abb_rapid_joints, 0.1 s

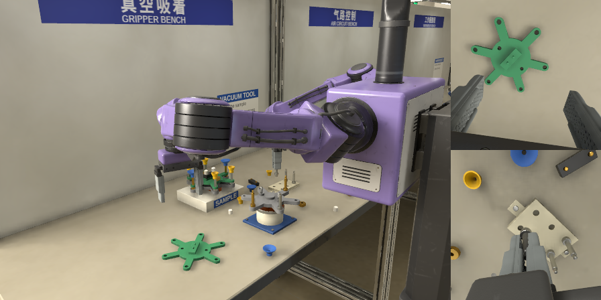R joints 104 45 58 99 -60 -80 21, 515 -218 109, 0 0 -100, 77 -63 0, 8. L joints 128 72 49 114 -52 -98 44, 449 336 197, 0 0 -100, 40 92 0, 94. Torso joints 835. Base. Camera -254 926 585, 64 -71 -29, -75 -67 -3
T_ROB_R: MoveAbsJ [104.4,45.0,58.3,98.5,-59.9,-80.0,21.4], vmax, fine, tool0;
T_ROB_R: g_MoveTo 7.6;
T_ROB_L: MoveAbsJ [128.0,72.1,48.6,114.4,-52.3,-97.5,43.8], vmax, fine, tool0;
T_ROB_L: g_MoveTo 94.0;
Set_torso [835.2];
Set_base [0.0,0.0,0.0];

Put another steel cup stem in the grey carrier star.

T_ROB_R: MoveAbsJ [106.1,38.2,59.5,102.0,-58.3,-80.2,30.7], vmax, fine, tool0;
T_ROB_R: g_MoveTo 0.0;
T_ROB_L: MoveAbsJ [127.8,72.2,48.5,114.5,-52.6,-97.2,43.7], vmax, fine, tool0;
Set_torso [836.8];
Set_base [0.1,0.0,0.0];
